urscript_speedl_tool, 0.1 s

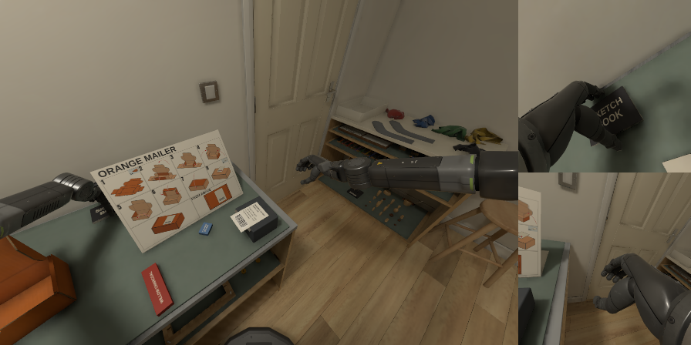R 165 440 505, -46 86 23, -12 -31 94, 44, tips 15 17 124, 21 77 126, 4 76 125, -12 77 121, -28 79 109. L -618 564 455, 0 100 0, 66 0 -75, 96, tips 15 12 123, 21 -104 125, 4 -106 126, -13 -107 122, -27 -101 104. Base. Head 0 38. Camera 1397, 0 65 76, 100 0 0

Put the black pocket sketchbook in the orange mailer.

speedl(in_tool([0.000, 0.000, 0.000, 0.00, 0.00, 0.00]), a=5) # right
rq_move(138) # right
set_thumb([0.000, 0.000, 0.000]) # right
set_index([0.000, 0.000, 0.000]) # right
set_middle([0.000, 0.000, 0.000]) # right
set_ring([0.000, 0.000, 0.000]) # right
set_little([0.000, 0.000, 0.000]) # right
speedl(in_tool([-0.001, 0.003, 0.026, 0.00, 0.00, 0.00]), a=5) # left
rq_move(1) # left
set_thumb([0.000, 0.000, 0.000]) # left
set_index([0.000, 0.000, 0.000]) # left
set_middle([0.000, 0.000, 0.000]) # left
set_ring([0.000, 0.000, 0.000]) # left
set_little([0.000, 0.000, 0.000]) # left
set_base([0.000, 0.000, 0.00])
set_head([0.00, 0.00])
